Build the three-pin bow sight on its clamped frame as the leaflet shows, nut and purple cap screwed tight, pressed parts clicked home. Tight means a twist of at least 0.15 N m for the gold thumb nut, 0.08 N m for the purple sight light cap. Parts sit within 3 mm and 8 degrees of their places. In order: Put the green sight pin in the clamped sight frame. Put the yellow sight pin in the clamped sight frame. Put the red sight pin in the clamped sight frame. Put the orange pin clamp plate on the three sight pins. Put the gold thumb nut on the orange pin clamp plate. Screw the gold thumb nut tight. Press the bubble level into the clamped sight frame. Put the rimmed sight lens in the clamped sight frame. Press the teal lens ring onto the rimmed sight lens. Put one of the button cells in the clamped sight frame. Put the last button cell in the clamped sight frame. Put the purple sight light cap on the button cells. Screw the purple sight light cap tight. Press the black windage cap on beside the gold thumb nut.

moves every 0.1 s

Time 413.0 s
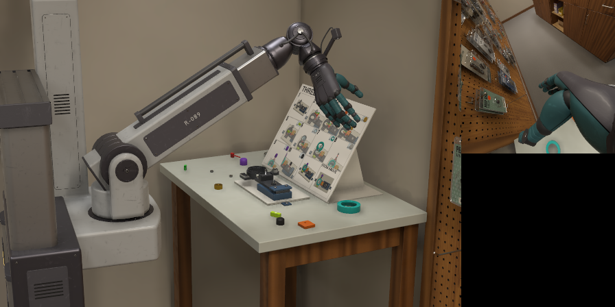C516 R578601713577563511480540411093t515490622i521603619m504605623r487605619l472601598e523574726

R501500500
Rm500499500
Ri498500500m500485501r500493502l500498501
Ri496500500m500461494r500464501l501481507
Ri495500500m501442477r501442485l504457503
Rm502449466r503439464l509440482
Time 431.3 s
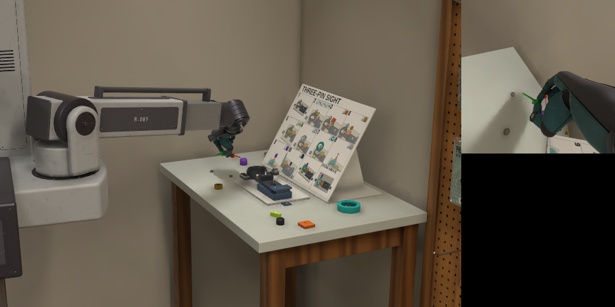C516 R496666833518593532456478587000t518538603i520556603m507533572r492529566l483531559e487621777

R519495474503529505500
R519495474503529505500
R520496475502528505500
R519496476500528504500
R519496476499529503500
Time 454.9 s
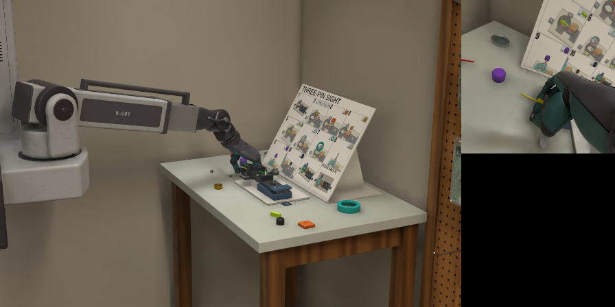C516 R512683833494598520599503517000t518538604i520557604m507533573r492529566l483531558e470628799

Rt500501500i500499500r500500499l500500501
Rt500499500i500501500r499500500l501500500
Rr499500500l501500500
Rt500499500i500501500r500500499
Rt500498500i500501500r500500499
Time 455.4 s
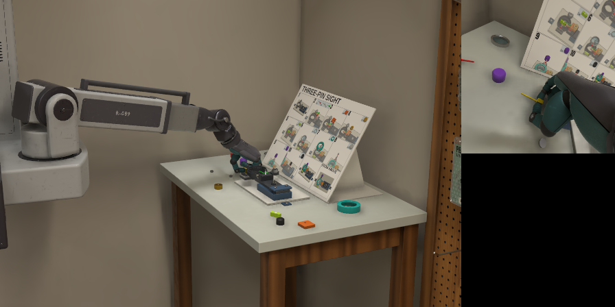C516 R512683833494598520599503517000t518537604i520558604m507533573r491529566l483531558e470628799

Rt500496500i500504501
Rt500495500i499506501m500501505r500500503l500500505
Ri499504500m500502509r500500505
Rt499499500m500503509r500502509l500501509
Rm499502508l500501507
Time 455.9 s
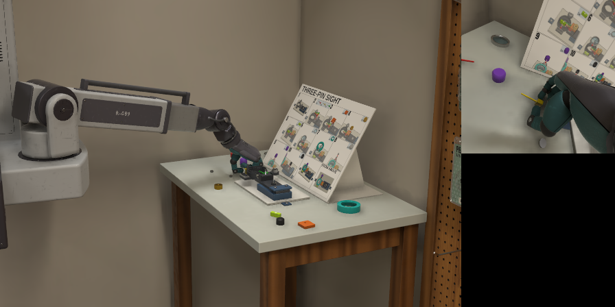C516 R512683833494598520599503517003t518531604i519564605m507534581r492529572l482531563e470628799

Rm499502505r499502505
Rr499501503
Rm500501502l500501502
Rr500500501l500501502
R501497500l500501502
R501490500
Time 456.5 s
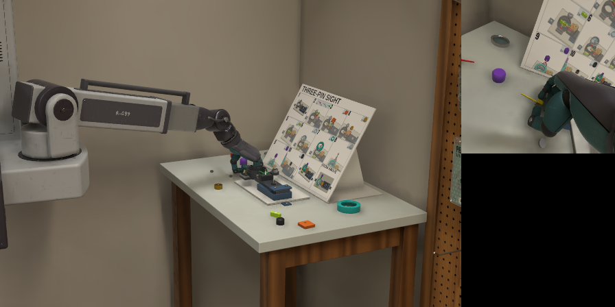C516 R512682833494598520599503517003t517532604i519564605m506536586r491531578l482532569e470628799

R501484499498500500500l500500502
R500483499492499497500
R500484500486499495500
R501488500478499493500
R502492500474499493500
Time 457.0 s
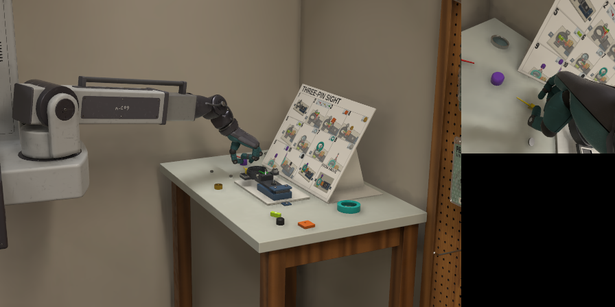C516 R512674832500600500598500518003t517532604i519564605m506536586r491531578l482532570e468620806

R501496501474499494500
R501500501478499496500
R501506500486499498500
R501510499492500499500
R501508499
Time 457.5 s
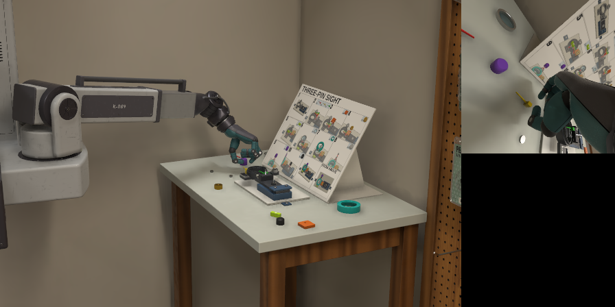C516 R512675832507594467598500519003t517532604i519564605m506536586r491531578l482532570e467623820

R501504500
hold
hold
hold
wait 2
R500504499500503501500
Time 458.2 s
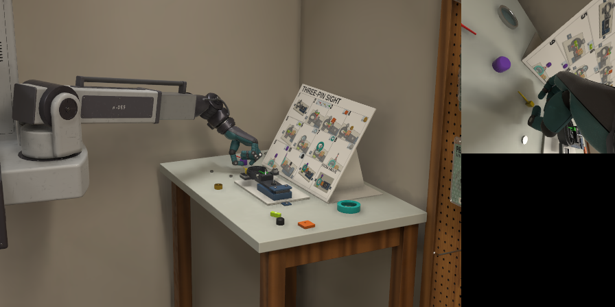C516 R512676832506594467598500518003t517532604i519564605m506536586r491531578l482532570e467624821

R500508498500506501500
R500511499500505500500
R501511499
R501507499
hold
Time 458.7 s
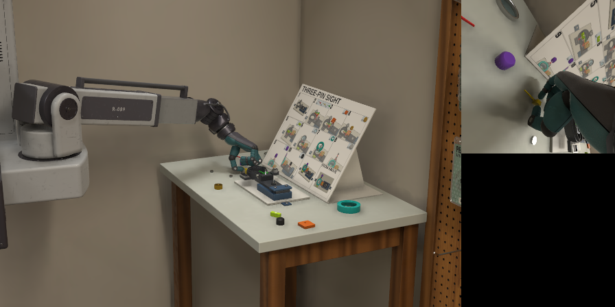C516 R512681831504594466599500513003t517532604i519564605m506536586r491531578l482532570e467628822

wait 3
Rt500503500i500497499
Rt500505500i500495499
hold
Ri500496499
Rt500502500i500496499
Ri500496499
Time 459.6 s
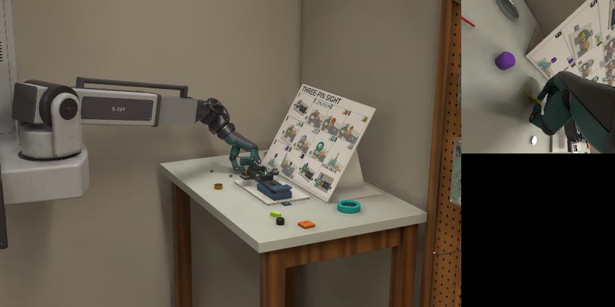C516 R512681831504594466599500513000t517537604i519558604m506536586r491531578l482532570e467628822

Rt500498499i500499500
Rt501501498i501498499m500499498r500499497l501500498
Rt501503498m500498496r500499496l502499496
Rt501505498i501497498m500498496r500499496
Rt500504499i500496498m500498496r500499496l502499496
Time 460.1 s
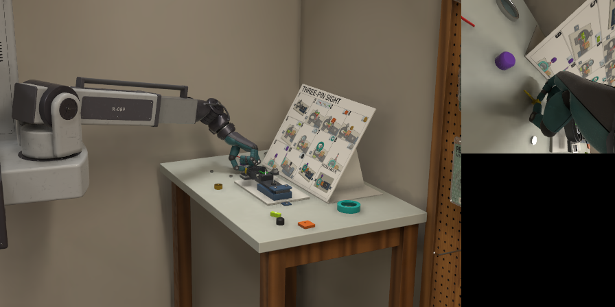C516 R512681831504594466599500513000t518537603i520557603m506535583r491530575l483531567e467628822

Rm500498496r500499496l501499496
Rm500499496r500499496l501499496
R501495499501500500500m500499496r500499496l501500497
R501487497503499499500m500499496r500499496l501500498
R504480491508498496500m500499496r500499496l501501498
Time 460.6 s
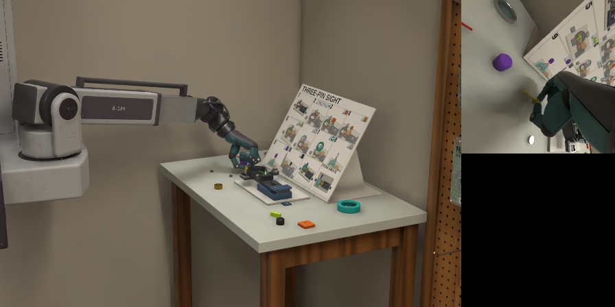C516 R512678831505595468599499513000t518538604i519556603m506533577r492529571l483530561e467625821

R507478482516496492500
R510477474522495489500m500500497r500500497l500501499
R513478468524494487500
R517479465519494489500
R520481463510495493500r500500497
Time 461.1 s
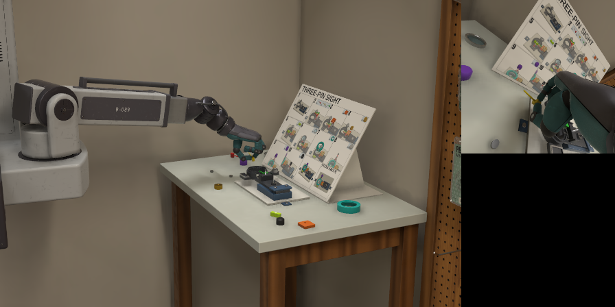C516 R519666819524597503595476518000t518538604i519556603m507532573r492529568l483531559e462620792

R520485461498496494500
R515491460486497494500
R508498461479498493500
R502505465476499492500
R499509472479499492500
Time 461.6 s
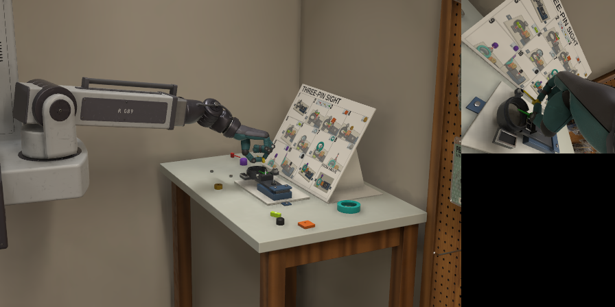C516 R525662797536592482591471531000t518538604i519556603m507532573r492529567l483531559e463620780

R498512480484499494500
R498512488490500496500
R499509495
R501505499
hold
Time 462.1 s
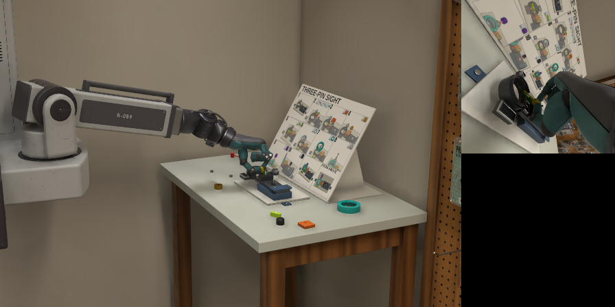C516 R524667791542585468588470536000t518538604i519556603m507532573r492529567l483531559e460625780

hold
hold
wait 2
R502502499500503500500
R502504499501505500500
R502506500501504500500
